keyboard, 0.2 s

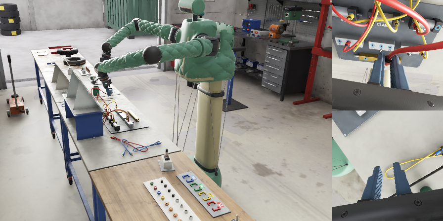R -481 774 2698, 3 95 -33, -100 0 -8, 21. L -406 828 2297, 22 97 11, -35 -2 94, 11. Base. Camera 1866, 1 38 92, 100 -2 0

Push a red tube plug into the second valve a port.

L> d5 f25 s5 k1 j1 x11
